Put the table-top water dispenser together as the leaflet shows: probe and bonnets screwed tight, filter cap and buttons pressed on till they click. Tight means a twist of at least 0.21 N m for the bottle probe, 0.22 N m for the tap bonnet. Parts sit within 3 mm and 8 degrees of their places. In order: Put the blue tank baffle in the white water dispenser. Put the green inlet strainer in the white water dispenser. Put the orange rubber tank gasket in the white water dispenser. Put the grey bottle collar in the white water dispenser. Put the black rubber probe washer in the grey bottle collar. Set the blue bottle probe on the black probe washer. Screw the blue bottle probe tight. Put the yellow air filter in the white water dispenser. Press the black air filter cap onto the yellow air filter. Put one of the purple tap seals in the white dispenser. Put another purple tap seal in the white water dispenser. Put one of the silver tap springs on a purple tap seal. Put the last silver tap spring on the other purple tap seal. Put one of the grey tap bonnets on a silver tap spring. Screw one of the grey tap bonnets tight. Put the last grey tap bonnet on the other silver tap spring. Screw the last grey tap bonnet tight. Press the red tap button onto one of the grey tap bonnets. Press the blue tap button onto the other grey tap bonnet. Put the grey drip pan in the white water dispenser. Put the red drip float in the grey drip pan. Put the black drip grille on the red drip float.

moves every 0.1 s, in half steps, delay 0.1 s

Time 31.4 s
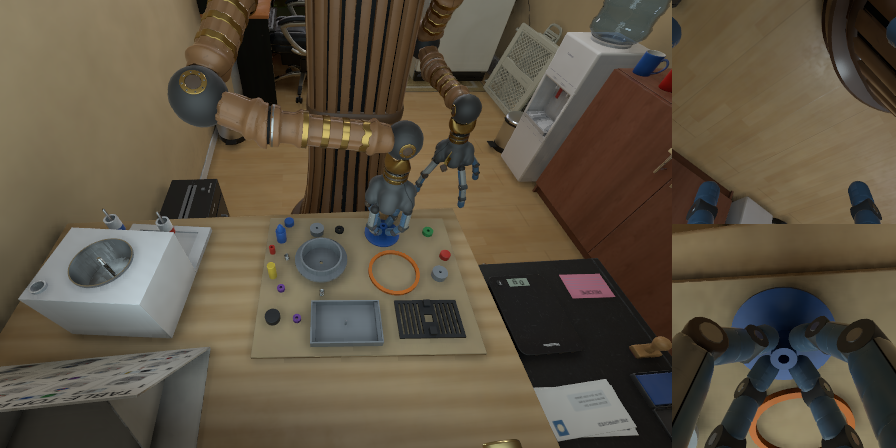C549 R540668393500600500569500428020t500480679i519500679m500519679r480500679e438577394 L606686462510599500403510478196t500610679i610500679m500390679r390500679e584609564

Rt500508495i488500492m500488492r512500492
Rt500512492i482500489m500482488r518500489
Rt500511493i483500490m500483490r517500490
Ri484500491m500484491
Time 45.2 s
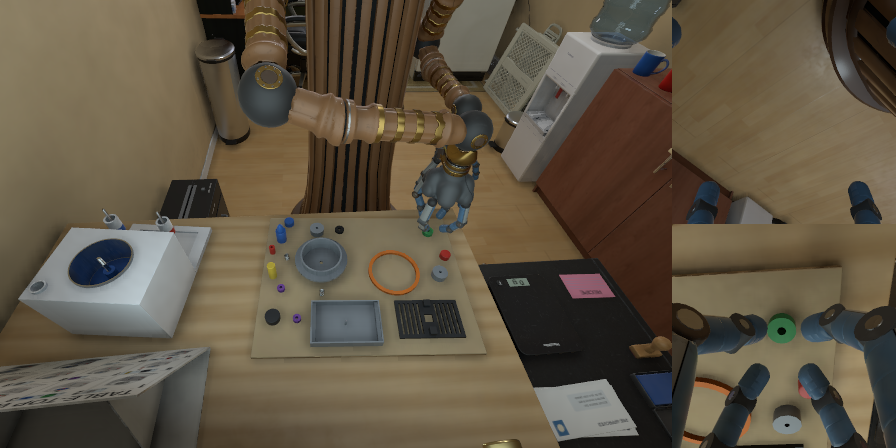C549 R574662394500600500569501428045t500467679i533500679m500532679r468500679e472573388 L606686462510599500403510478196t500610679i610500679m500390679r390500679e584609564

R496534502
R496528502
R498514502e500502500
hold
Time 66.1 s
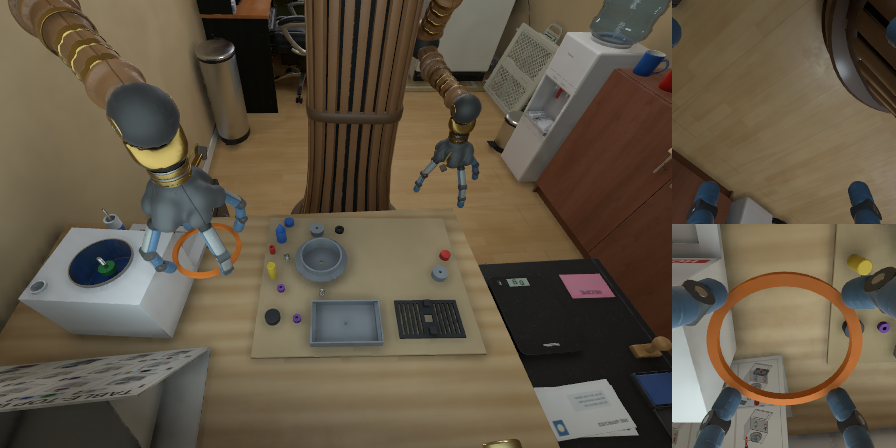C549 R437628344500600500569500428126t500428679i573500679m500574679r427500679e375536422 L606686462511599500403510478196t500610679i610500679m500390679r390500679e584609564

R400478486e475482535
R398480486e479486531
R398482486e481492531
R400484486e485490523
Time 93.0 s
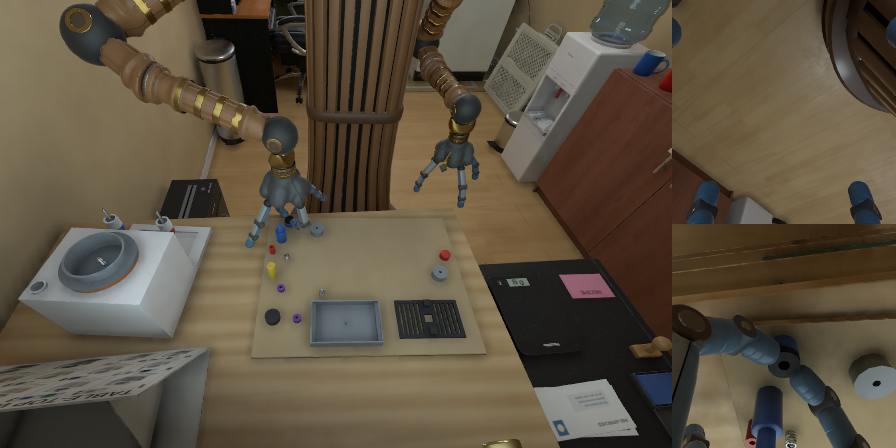C549 R473672399500600500569500428021t500480662i631500670m501521663r367500669e380564426 L606686462511599500403510478196t500610679i610500679m500390679r390500679e584609564

Rt500494500i502500498m500506500r497500498
Rt500493500i508500494m500508500r493500494
Ri511500492m500505501
Rt500497501i511500491r491500492
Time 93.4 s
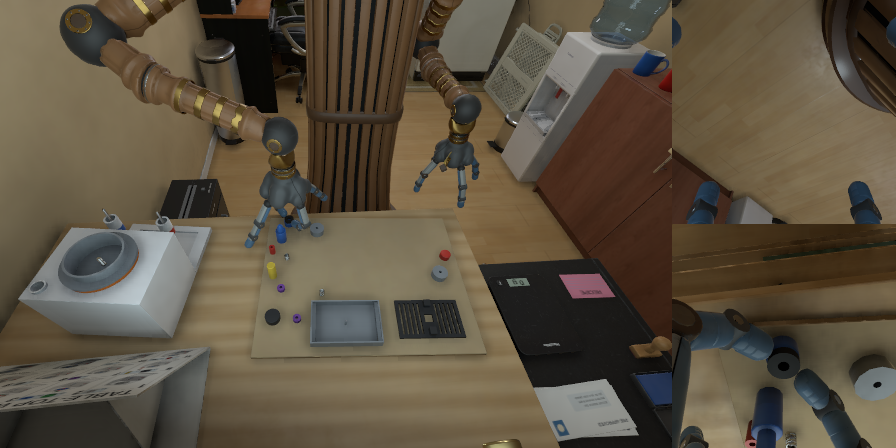C549 R473672399500600500569500428033t500474662i635500667m501527662r365500666e380564426 L606686462511599500403510478196t500610679i610500679m500390679r390500679e584609564

Ri507500494
Ri505500496
Rr492500494
Ri505500496r493500494
Rr492500493
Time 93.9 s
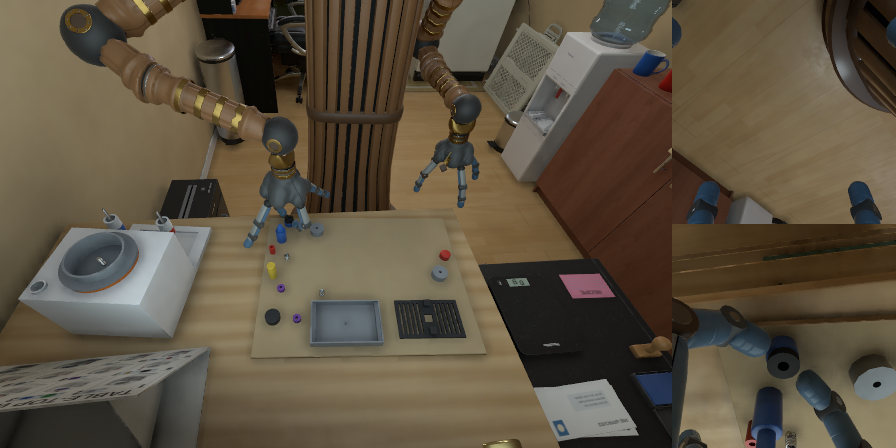C549 R473672399500600500569500428036t500472663i644500660m501528663r361500664e380564426 L606686462511599500403510478196t500610679i610500679m500390679r390500679e584609564

R502496502r496500496
R502486502500504500500r498500498
R500474502500506500500i502500498
R500464500500514500500
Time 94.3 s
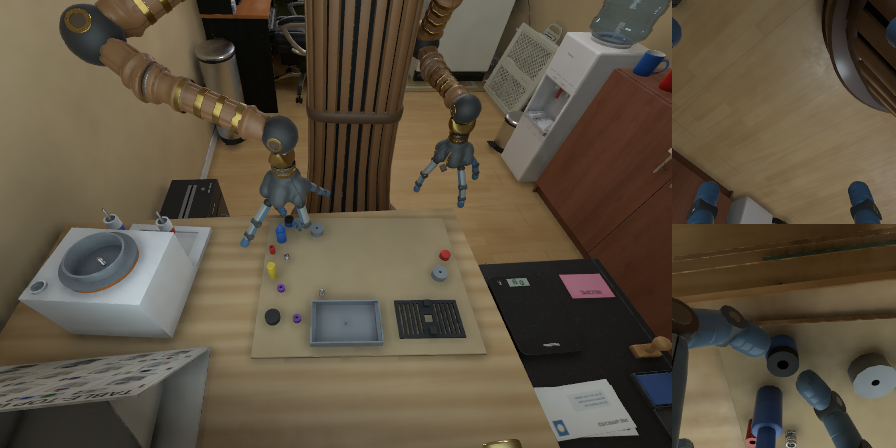C549 R473671399500600500568500427036t500472663i644500659m501528663r354500658e380564426 L606686462511599500403510478196t500610679i610500679m500390679r390500679e584609564

R500462500500520502500e494492502
R502464502500520502500e496492500
R502470502500516500500
R502482502500508500500
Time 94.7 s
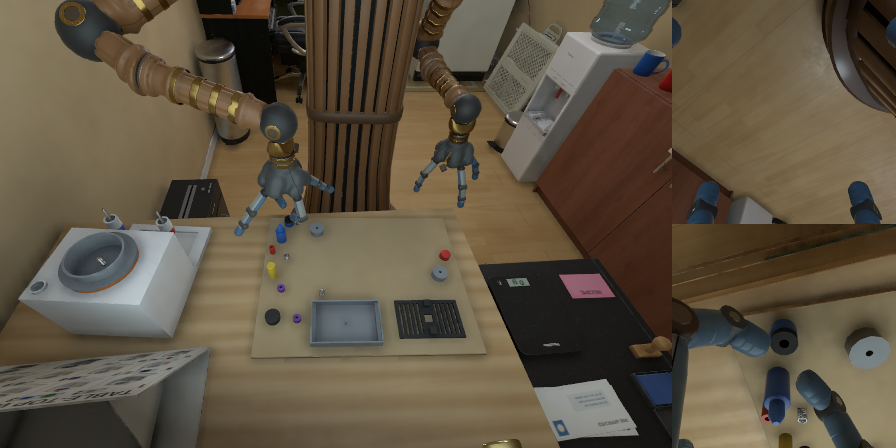C549 R473663399500600500558500419036t500472663i644500659m501528663r354500657e378562427 L606686462511599500403510478196t500610679i610500679m500390679r390500679e584609564

R500494500
hold
hold
hold
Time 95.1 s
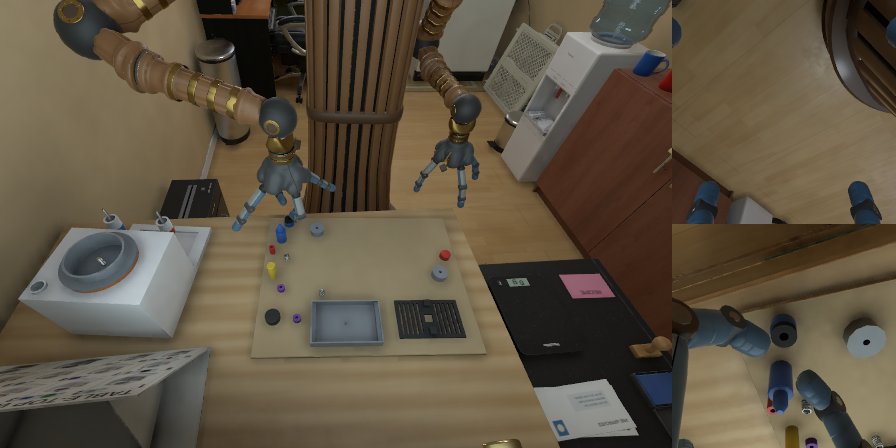C549 R473661399500600500555500417036t500472663i644500659m501528663r354500657e378562428 L606686462511599500403510478196t500610679i610500679m500390679r390500679e584609564

Rt500490507i498500502m499510507r505500504
Rt500470516i486500510m499535518r516500512
Rt500444518i474500516m500560518r528500518
Rt500433509i470500516m500569509r531500517
Rt500453501i478500509m500550499
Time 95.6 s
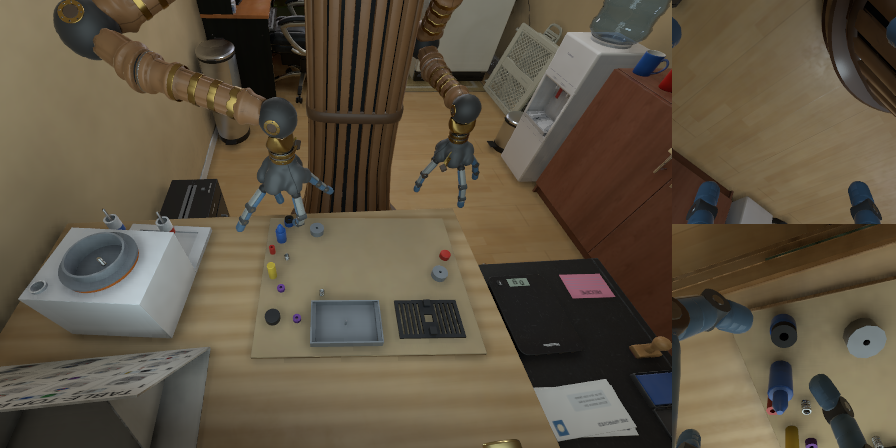C549 R473661399500600500555500417095t500443679i631500669m500558680r368500668e378562428 L606686462511599500403510478196t500610679i610500679m500390679r390500679e584609564

Rt500471496m500528495r512500505
Ri497500501m500511497
hold
hold
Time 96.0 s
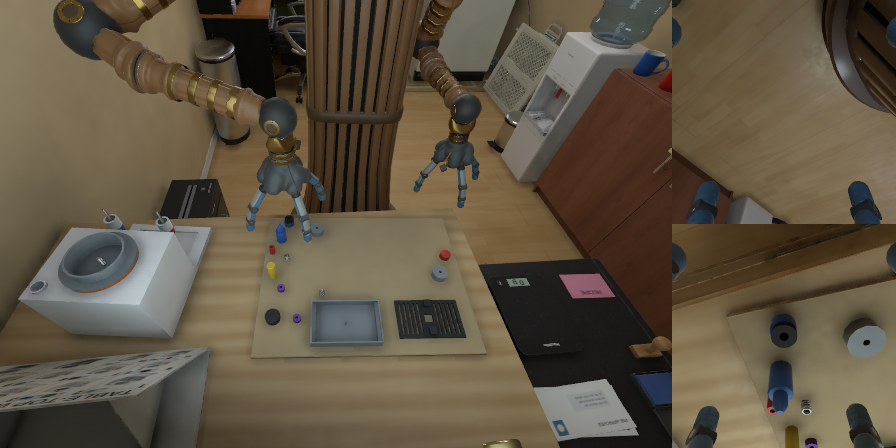C549 R473661399500600500555500417195t500392679i610500679m500608679r390500678e378562428 L606686462511599500403510478196t500610679i610500679m500390679r390500679e584609564

Rt500507500i495500500m500495500r505500500
Rt500513500i490500500m500489500r510500500
Rt500512500i488500500m500488500r512500500
Rt500509500i489500500m500488500r512500500
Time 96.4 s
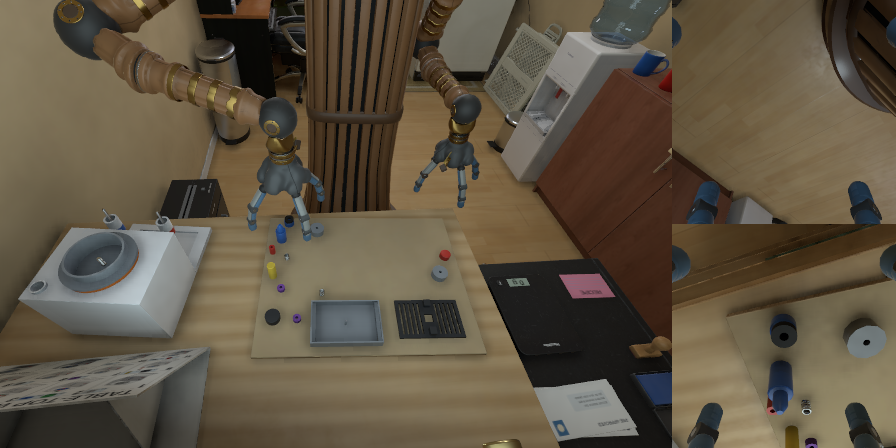C549 R473661399500600500555500417183t500400679i602500679m500602679r397500679e378562428 L606686462511599500403510478196t500610679i610500679m500390679r390500679e584609564

Rt500505500i489500500m500488500r512500500
Rt500505500i489500500m500488500r512500500
Rt500505500i489500500m500488500r512500500
Rt500506500i489500500m500488500r512500500
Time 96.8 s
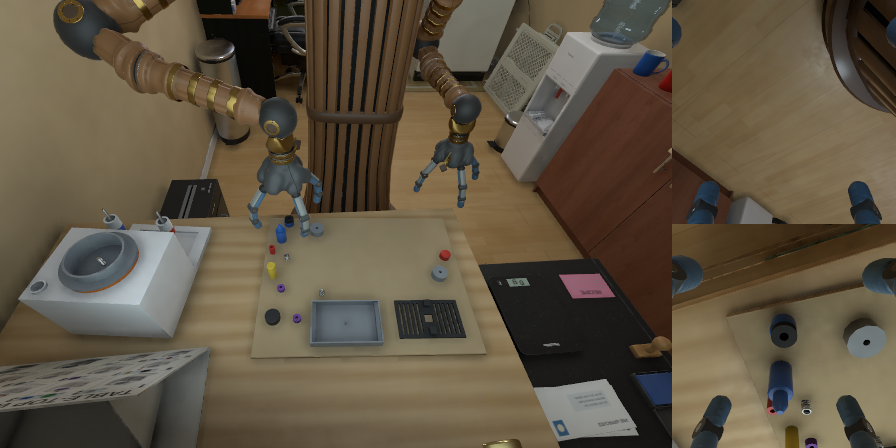C549 R473661399500600500555500417160t500408679i589500679m500588679r412500679e378562428 L606686462511599500403510478196t500610679i610500679m500390679r390500679e584609564

Rt500507500i489500500m500488500r512500500
Rt500508500i488500500m500488500r512500500
Rt500509500i488500500m500488500r512500500
Rt500509500i488500500m500488500r512500500
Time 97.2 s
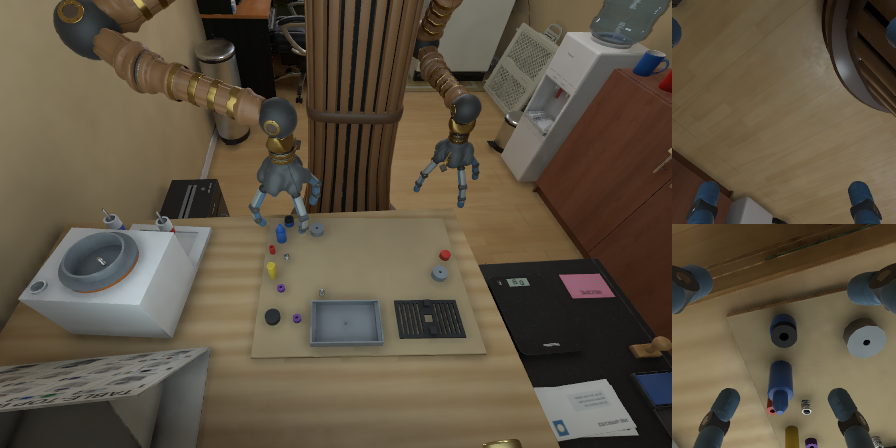C549 R473661399500600500555500417138t500416679i576500679m500574679r426500679e378562428 L606686462511599500403510478196t500610679i610500679m500390679r390500679e584609564

Rt500509500i488500500m500488500r512500500
Rt500509500i488500500m500488500r512500500
Rt500510500i488500500m500488500r512500500
Rt500511500i488500500m500488500r512500500
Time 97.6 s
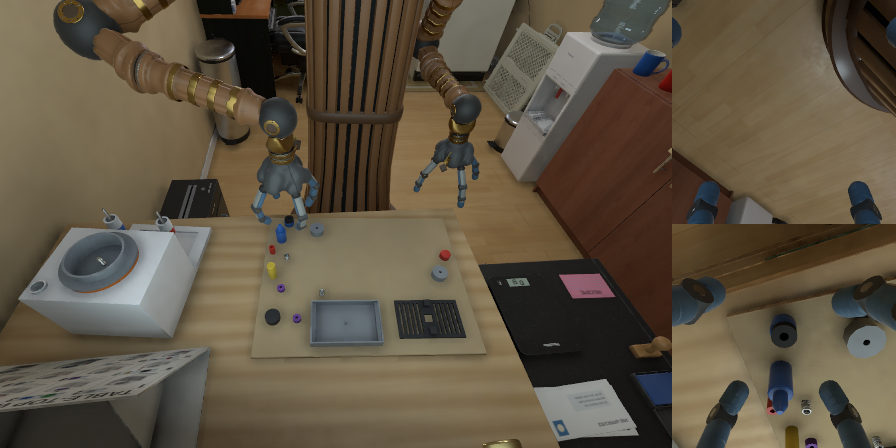C549 R473661399500600500555500417112t500428679i562500679m500560679r440500679e378562428 L606686462511599500403510478196t500610679i610500679m500390679r390500679e584609564

Rt500512500i488500500m500488500r512500500
Rt500512500i487500500m500488500r512500500
Rt500513500i487500500m500488500r512500500
Rt500513500i487500500m500488500r512500500
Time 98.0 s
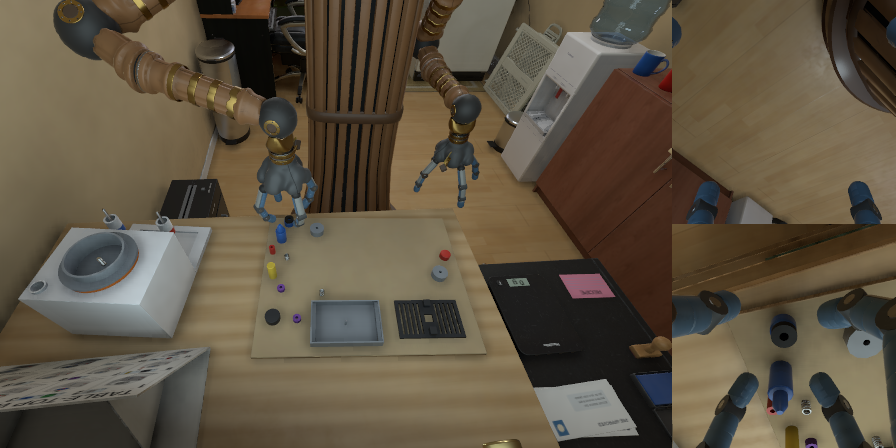C549 R473661399500600500555500417084t500442679i547500679m500546679r454500679e378562428 L606686462511599500403510478196t500610679i610500679m500390679r390500679e584609564

Rt500513500i487500500m500487500r512500500
Rt500513500i487500500m500487500r513500500
Rt500513500i488500500m500489500r512500500
Rt500513499i494500499m500494499r506500499
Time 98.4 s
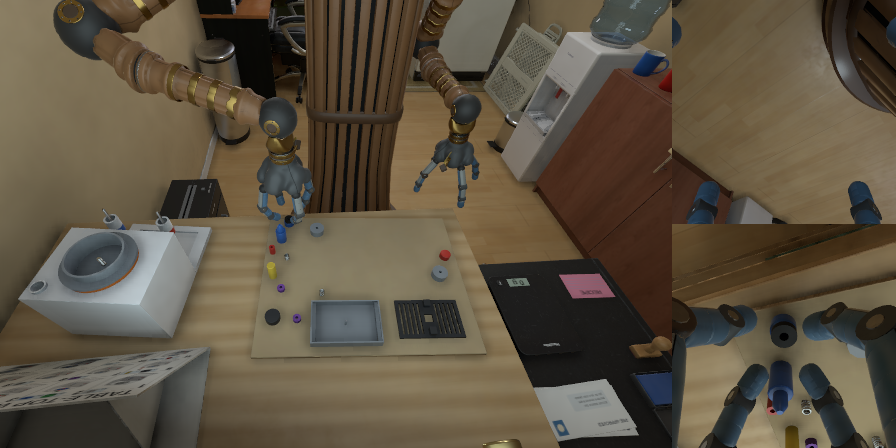C549 R473661399500600500555500417053t500459679i532500680m500531679r468500679e378562428 L606686462511599500403510478196t500610679i610500679m500390679r390500679e584609564

Rt500513499i495500499m500496499r504500499
Rt500505497i491500496m500491496r509500496
Rt500499500i499500500m500499500r500500501
Rt500503501i500500501r500500501
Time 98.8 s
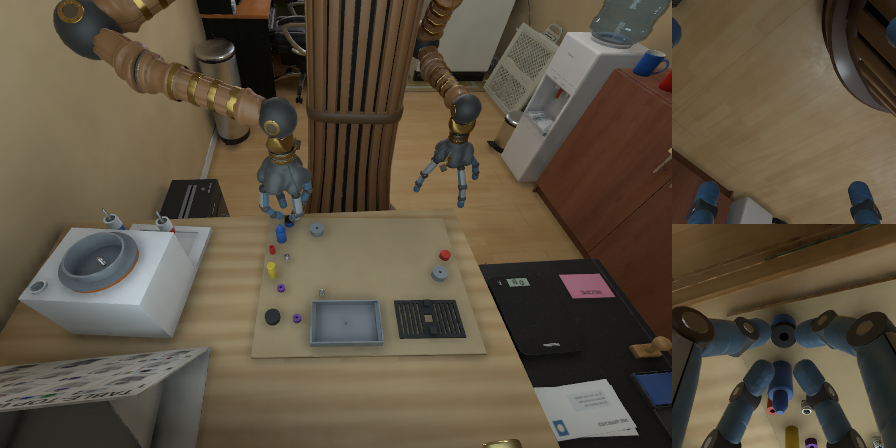C549 R473661399500600500555500417033t500471677i524500677m500524677r476500677e378562428 L606686462511599500403510478196t500610679i610500679m500390679r390500679e584609564

Rt500508498i491500496m500491496r509500496
Rt500499501i501500501m500502501r499500501
Rt500501501m500502501r498500501
Rt500499502
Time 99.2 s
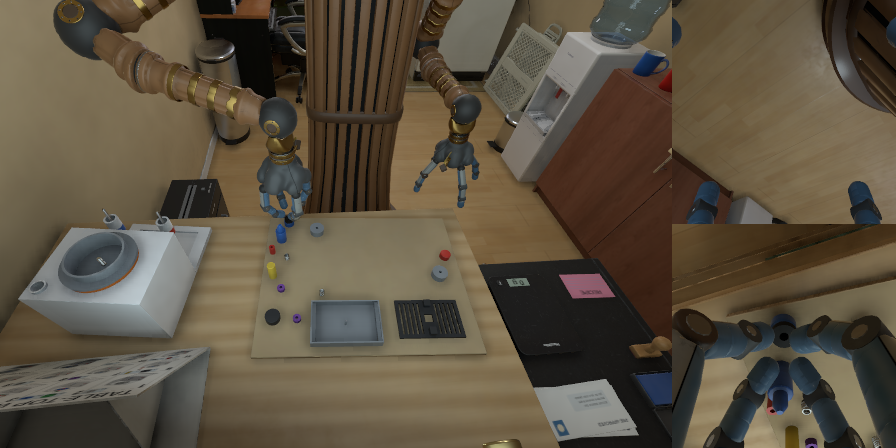C549 R473661399500600500555500417028t500473678i521500677m500521677r479500677e378562428 L606686462511599500403510478196t500610679i610500679m500390679r390500679e584609564

hold
Rr499500500
hold
R502502502t500498500i503500500m500503500r498500500
R502516502
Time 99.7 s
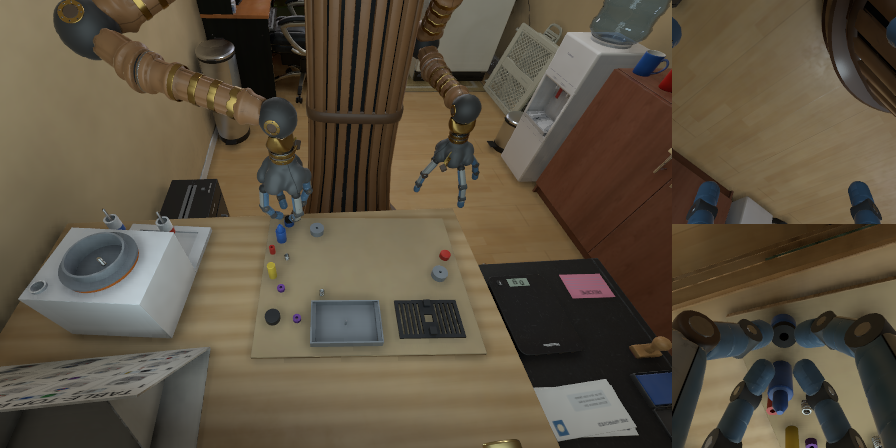C549 R473661399500600500555500417032t500474679i525500679m500525679r474500679e378562428 L606686462511599500403510478196t500610679i610500679m500390679r390500679e584609564

R502528502i502500500m500502500
R502528502
R502524502
hold
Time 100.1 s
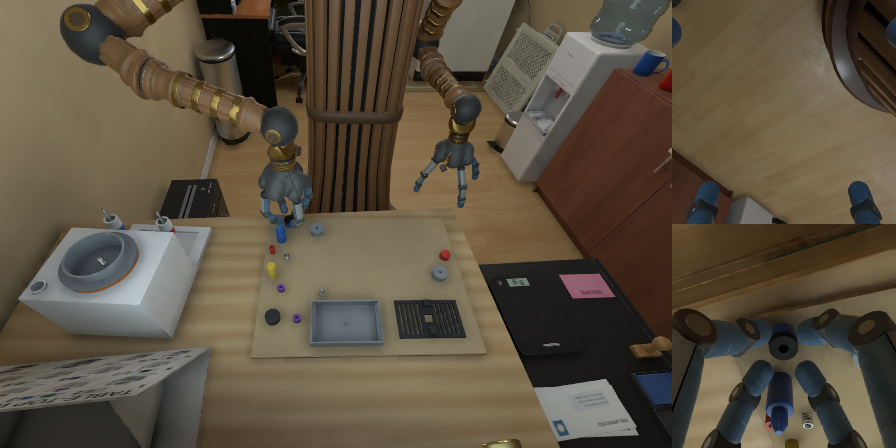C549 R473667399500600500555500417036t500472679i528500679m500528679r473500679e379565428 L606686462511599500403510478196t500610679i610500679m500390679r390500679e584609564

hold
hold
Rt500504500i496500500m500497500r504500500
Rt500506500i495500500m500496500r505500500
Ri495500500m500496500r505500500
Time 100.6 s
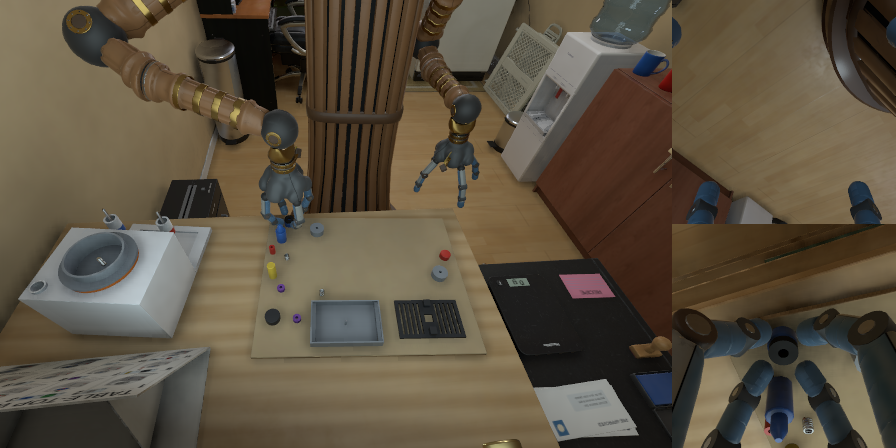C549 R473668399500600500555500417035t500473679i527500679m500527679r473500679e379566429 L606686462511599500403510478196t500610679i610500679m500390679r390500679e584609564

Rt500506500i494500500m500495500r506500500
Rt500505500i494500500m500495500r506500500
Rt500506500i494500500m500495500r506500500
Rt500501499i499500499m500498500r501500499
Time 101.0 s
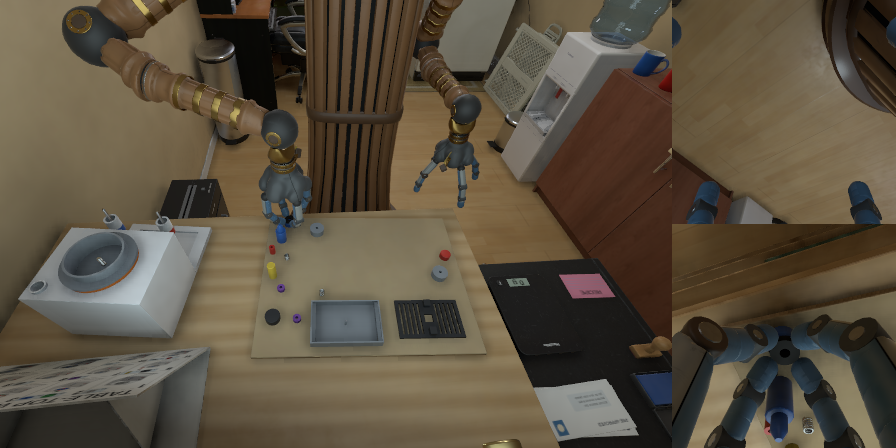C549 R473668399500600500555500417023t500480679i521500680m500522679r479500680e379566429 L606686462511599500403510478196t500610679i610500679m500390679r390500679e584609564

R500500502t500504497i494500496m500496497r506500496
Rt500506496i490500494m500491495r511500494
R502500502m500491495
Rr510500495
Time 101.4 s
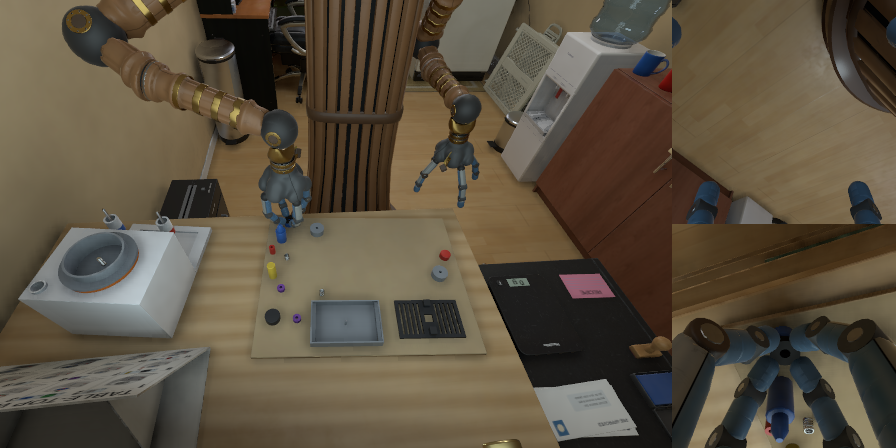C549 R473668399500600500555500417020t500481679i520500679m500521679r480500679e379566429 L606686462511599500403510478196t500610679i610500679m500390679r390500679e584609564

hold
hold
R500484500
R498466500
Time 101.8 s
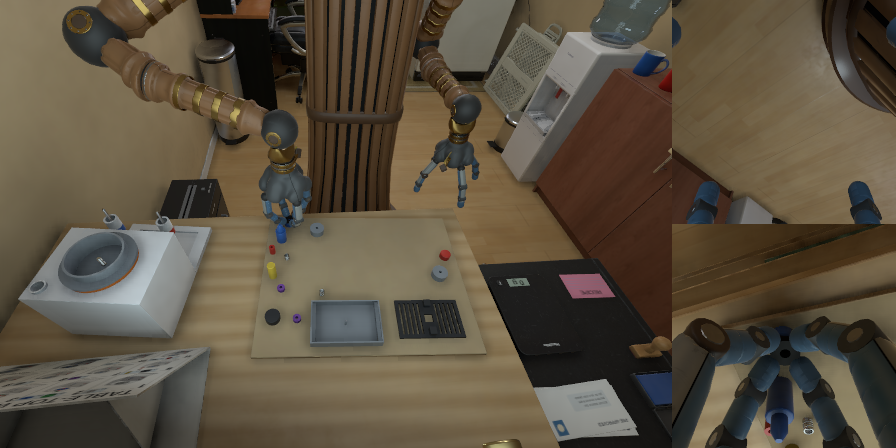C549 R473668399500600500555500417020t500482679i520500679m500521678r481500679e379566429 L606686462511599500403510478196t500610679i610500679m500390679r390500679e584609564

R488446494
R477432483500498500500e476446501
R459424470500496500500
R446426460502496500500
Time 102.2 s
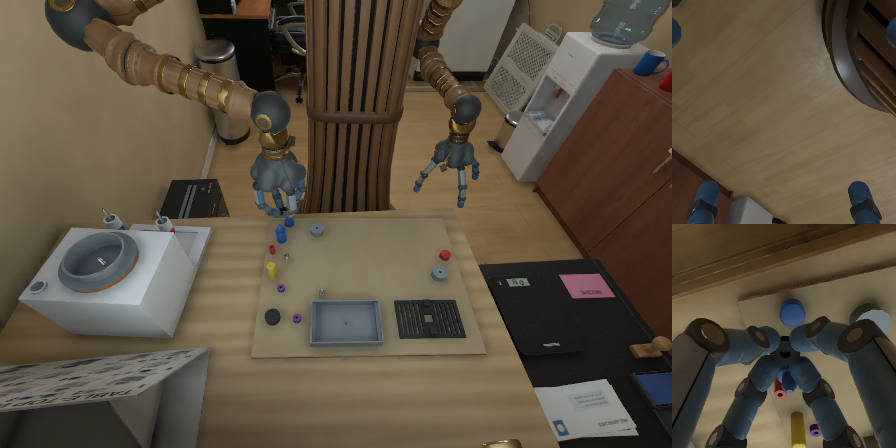C549 R469655396500600499556499417020t500482679i520500679m500521678r481500679e376558429 L606686462511599500403510478196t500610679i610500679m500390679r390500679e584609564

R436430453502496500500
R430436449500494500500
R426444447500494500500
R424448445500496500500e477442525
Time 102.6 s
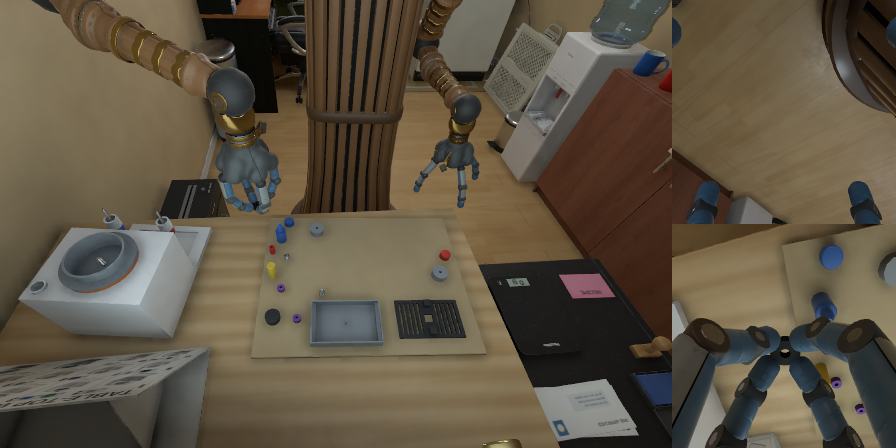C549 R454640385500600500559500420020t500482679i520500679m500521678r481500679e368543434 L606686462511599500403510478196t500610679i610500679m500390679r390500679e584609564

R424452443500496500500e481444521
R424454443500496500500
R422458443500496502500
R420462441500496502500
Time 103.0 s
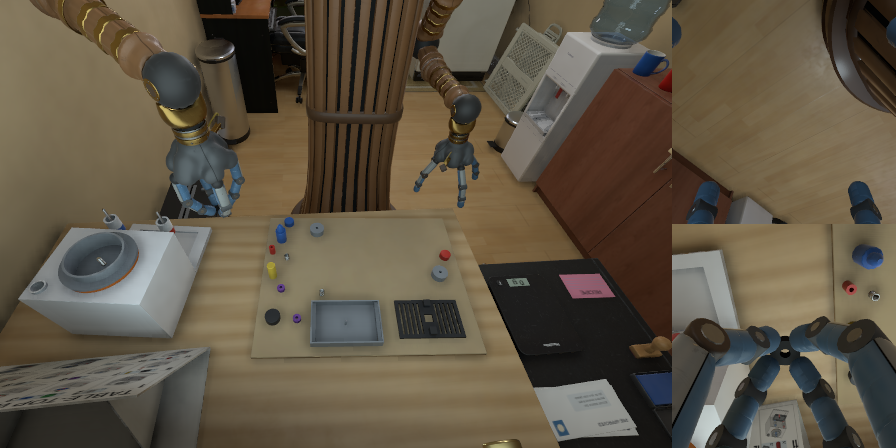C549 R437630372501600500562500422020t500482679i520500679m500521678r481500679e364532439 L606686462511599500403510478196t500610679i610500679m500390679r390500679e584609564

R420466441500494500500
R418468441498494500500e498476504
R416472441498496502500
R418474439498496502500
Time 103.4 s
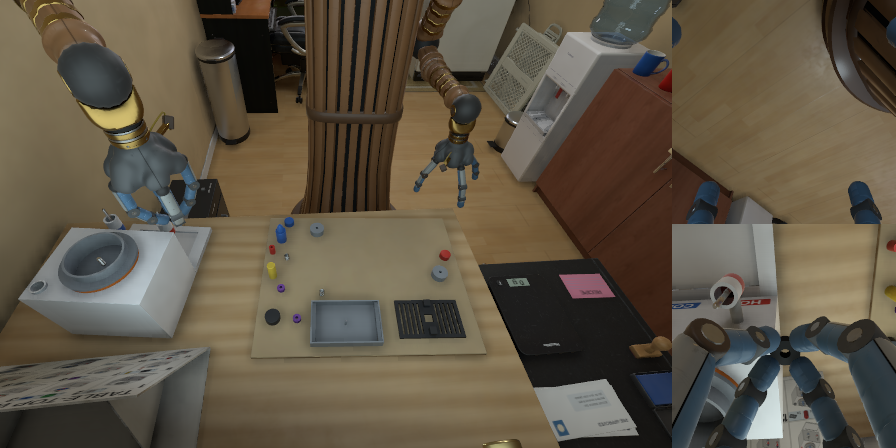C549 R418623358501600501565500424020t500482679i520500679m500521678r481500679e362526442 L606686462511599500403510478196t500610679i610500679m500390679r390500679e584609564

R418482439498496502500
R416488439498496502500e509496480
R420500443500496502500
R430510449
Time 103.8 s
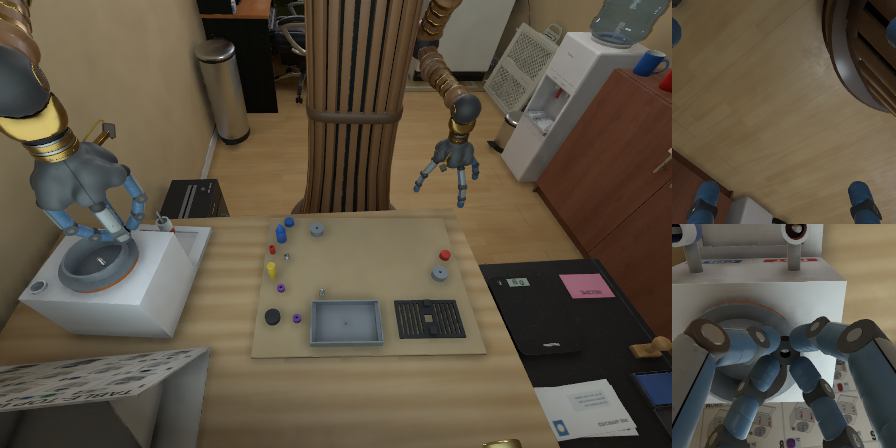C549 R399620344501600501568500427019t500482679i520500679m500521678r481500679e363525440 L606686462511599500403510478196t500610679i610500679m500390679r390500679e584609564

R451524464498498502500
R475532481
R490522496
R500506502i491499495
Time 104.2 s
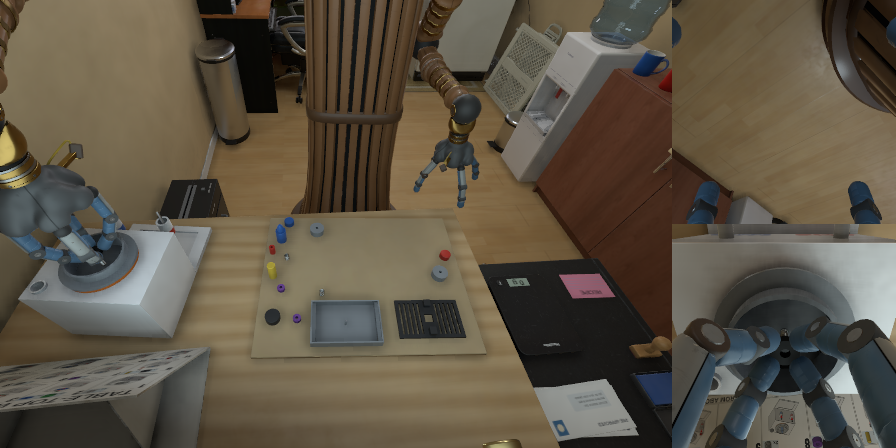C549 R389626337501600501569500428019t500482679i520500679m500521678r481500679e366530435 L606686462511599500403510478196t500610679i610500679m500390679r390500679e584610564

hold
hold
R502502500
R502506500
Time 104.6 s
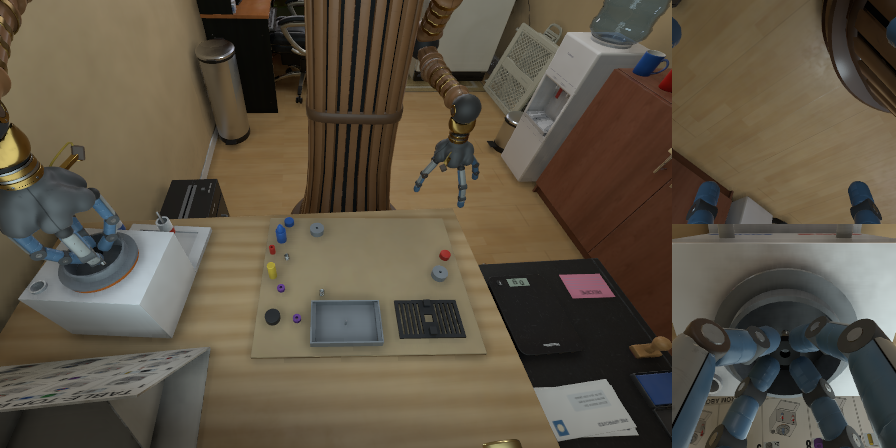C549 R389626337500600500569500428019t500482679i519500678m500521678r481500679e366530435 L606686462511599500403510478196t500610679i610500679m500390679r390500679e584610564

R504508500e504500492
R504508500
R504508502
R504510504
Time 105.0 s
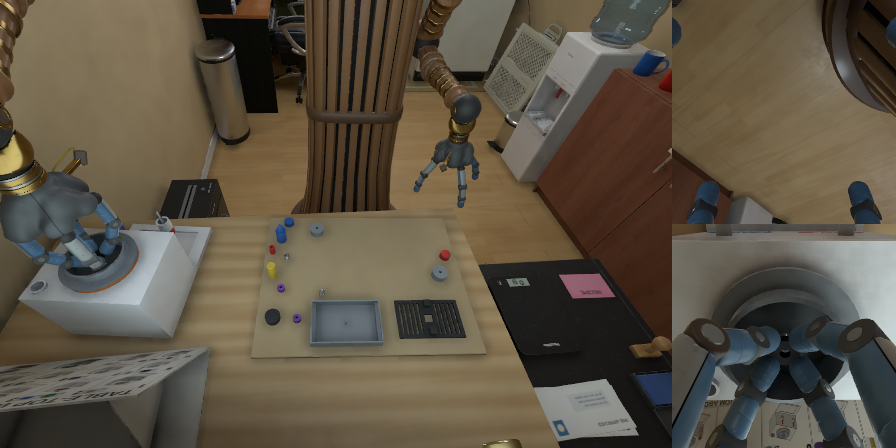C549 R389628336500600500569500427019t500482679i519500678m500521678r481500679e366531434 L606686462511599500403510478196t500610679i610500679m500390679r390500679e584609564

R502504502
hold
hold
Rt500504498i494499498m501493497r507500497
Rt500501499i498500499m500498499r502500499
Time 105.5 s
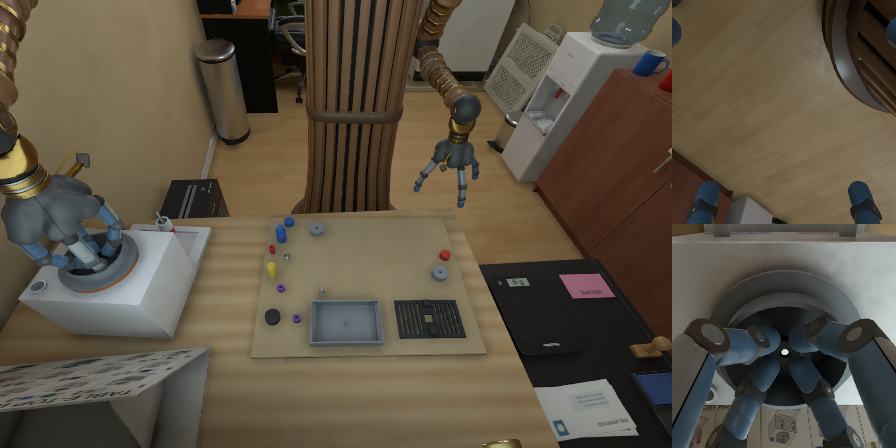C549 R389630337500600500569500427019t500482679i519500678m500521678r481500679e366532434 L606686462511599500403510478196t500610679i610500679m500390679r390500679e584609564

Rt500499500i501500500m500501500r499500500
Rt500499500m500502500r499500500
Rt500498500i502500500m500502500r498500500
R502498502t500498500i503500500m500503500r497500500
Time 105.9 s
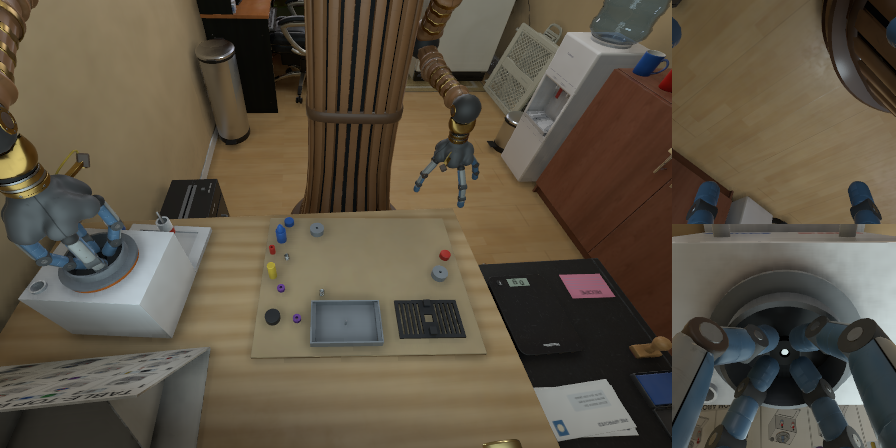C549 R389630337500600500569500427022t500480679i520500679m500521678r480500679e366532434 L606686462511599500403510478196t500610679i610500679m500390679r390500679e584609564

Rt500497500i505500500m500505500r496500500
Ri506500500m500505500r495500500
Rm500506501r494500501
Ri507500502
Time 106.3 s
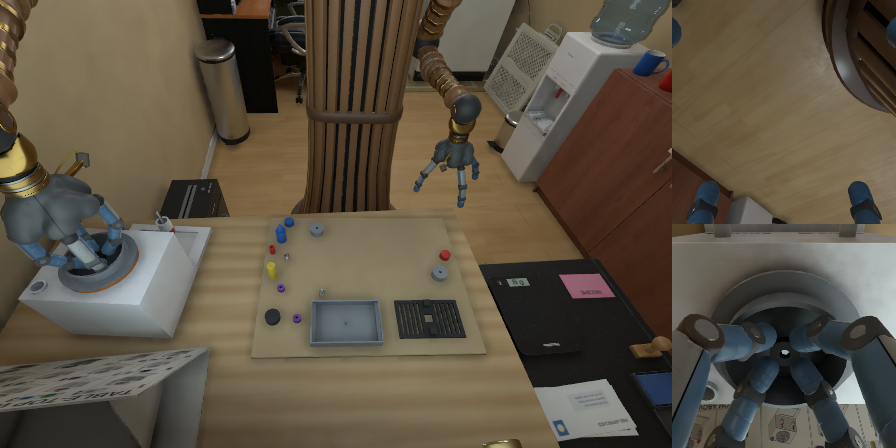C549 R389629337500600500569500428026t500477679i521500677m500522677r479500678e366532435 L606686462511599500403510478196t500610679i610500679m500390679r390500679e584609564

Ri507500502m500506502r493500501
Ri508500503m500506502r493500502
Rm500506502r492500502
Ri508500503r492500503
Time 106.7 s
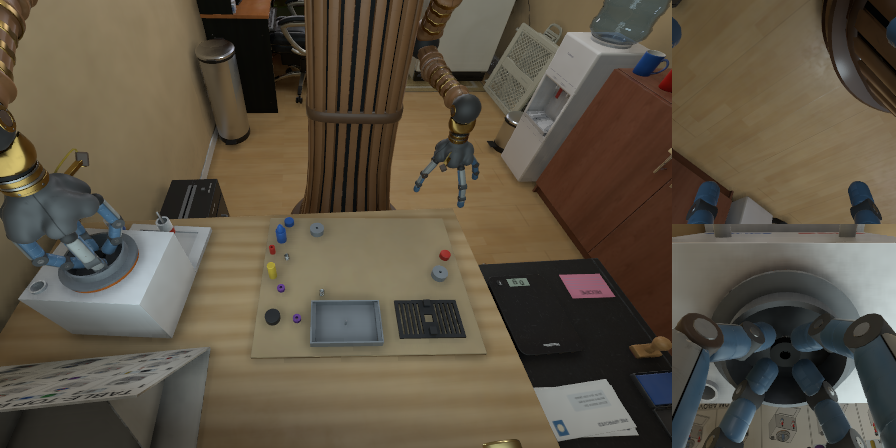C549 R389629337500600500569500428028t500477679i522500677m500524677r478500677e366531435 L606686462511599500403510478196t500610679i610500679m500390679r390500679e584609564

Rm499506502
R502498502i508501503r492499503
R502496502m499505503r492499504
R502496502i506501503
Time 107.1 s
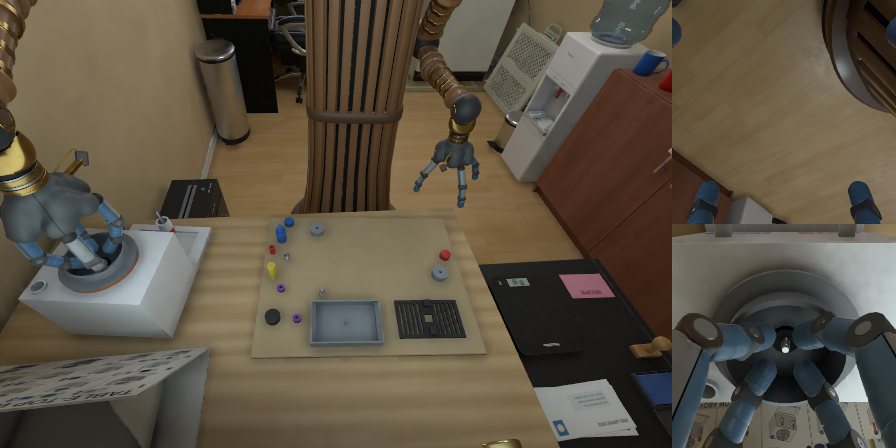C549 R389628337500600500569500428031t500477679i525500678m500527678r475500678e366531435 L606686462511599500403510478196t500610679i610500679m500390679r390500679e584609564

Rm500501501r496500502
Ri503500502r497500502
Ri502500501m501499500r498500501
R502496502i501500501m501498499r499500501
R502478502m500497498r500500501
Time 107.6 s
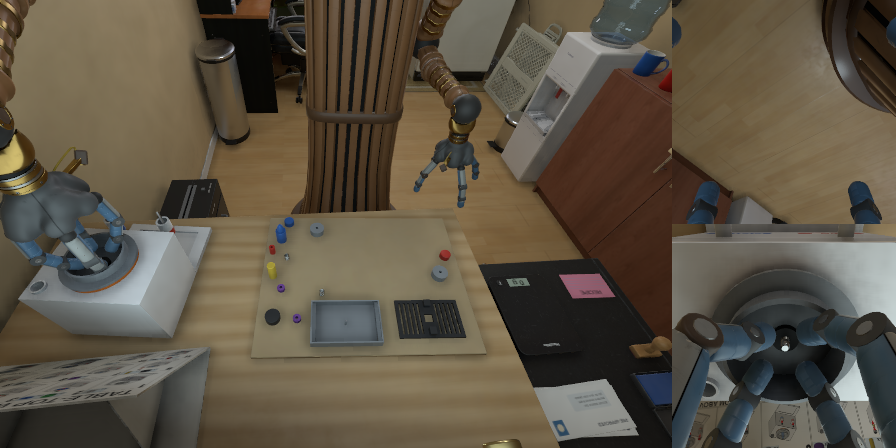C549 R389628337500600500569500428033t500477679i528500680m500529680r472500680e366531435 L606686462511599500403510478196t500610679i610500679m500390679r390500679e584609564

R508458504i500501500m500496499r501500500
R529450517500492500500t500499499i497500498m500496499r503500498
R553454532500480500500t500497500i498500498m500499500r501500498e491468514
R570474543500472500500t500491500i505499499m500507500r495500498e494474512
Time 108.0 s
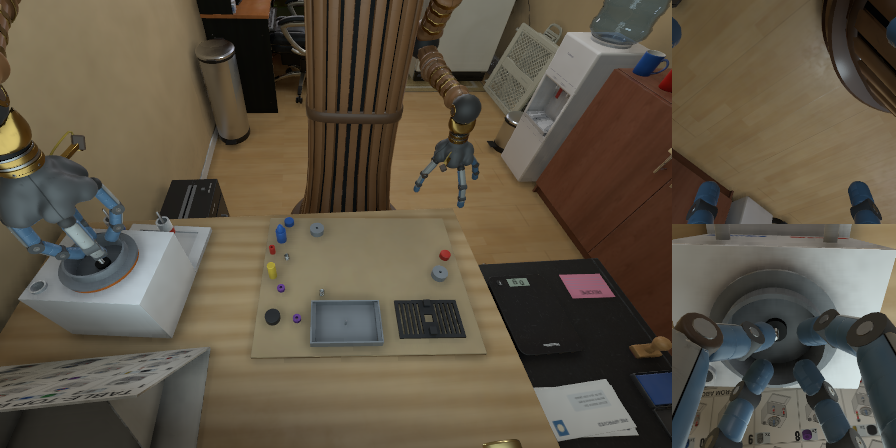C549 R394620339500600500572500431029t500476678i527501679m500525679r474500680e365527436 L606686462511599500403510478196t500610679i610500679m500390679r390500679e584609564

R580496549502468500500r493500499e496492508
R582510551502466500500r494500500e498502504
R582518551500464498500e500506500
R584520549500464498500i501500500
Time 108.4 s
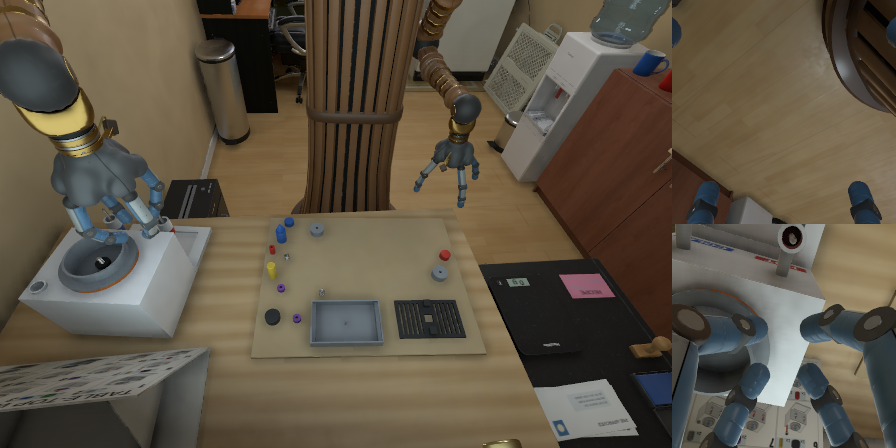C549 R411620349499600500587500451045t500468679i532500679m500532679r468500679e364524439 L606686462511599500403510478196t500610679i610500679m500390679r390500679e584609564

R582522549500464500500
R582526551502464500500
R580528549502464498500e509516484
R580528547500466498500e513514479
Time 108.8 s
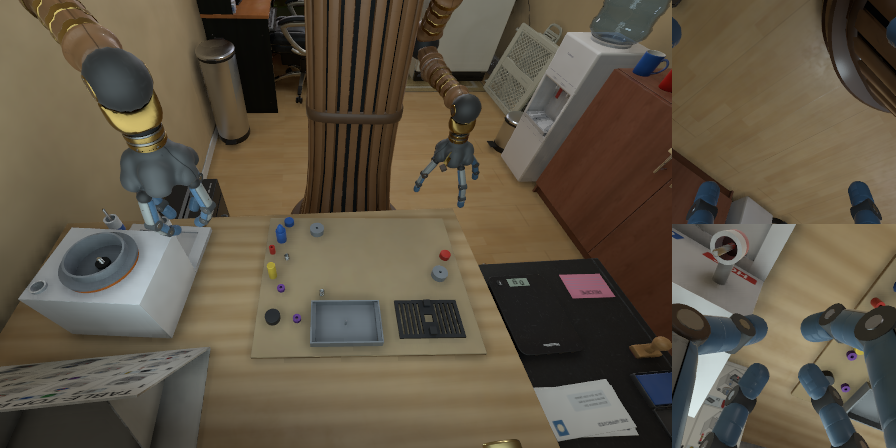C549 R429626360499600500597501477045t500468679i533500679m500532679r467500679e364526437 L606686462511599500403510478196t500610679i610500679m500390679r390500679e584610564

R580530549500466500500e515516475
R580534549500464500500e517524473
R580534549502464498500e521522467
R578536547502466498500
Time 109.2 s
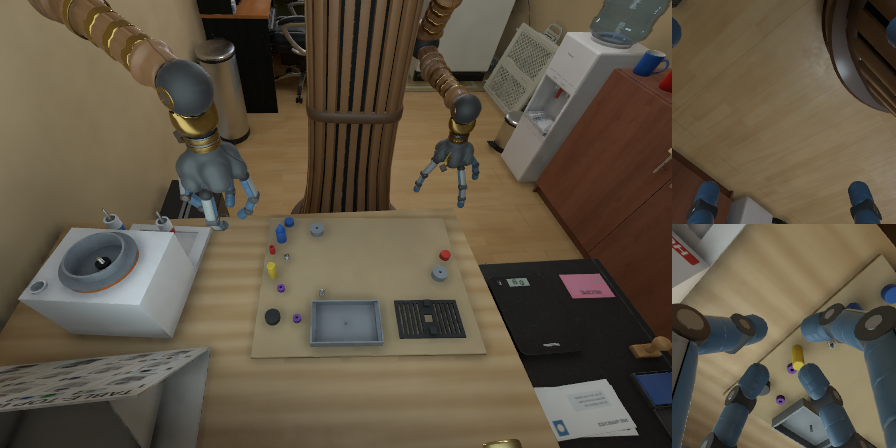C549 R446633371500600500600500505045t500468679i533500679m500532679r467500679e368530432 L606686462511599500403510478196t500610679i610500679m500390679r390500679e584609564

R576536547500466500500
R572538545500468500500
R568540543500472500500
R555538534500482500500
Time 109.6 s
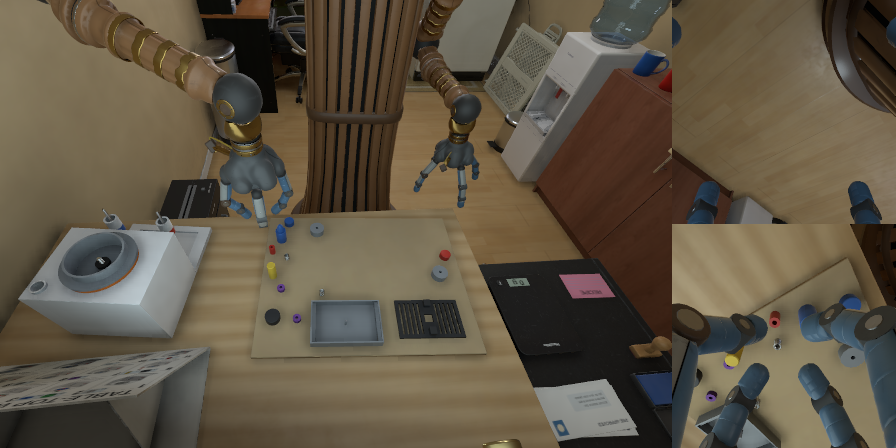C549 R463642380500600500595500530045t500468679i533500679m500532679r467500679e374536424 L606686462511599500403510478196t500610679i610500679m500390679r390500679e584609564

R537530524
R520516513
hold
hold
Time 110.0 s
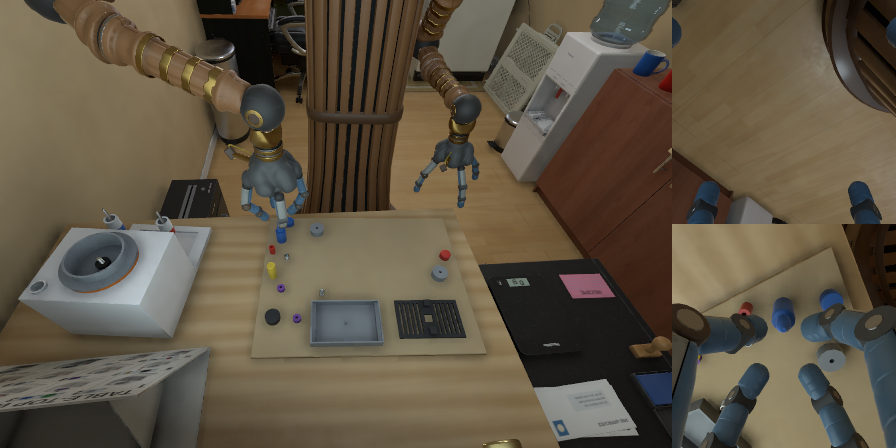C549 R469648384499600500594500535045t500468679i533500679m500532679r467500679e378542419 L606686462511599500403510478196t500610679i610500679m500390679r390500679e584609564

R500512502
R502530502e504514498
R502542500
R502548500
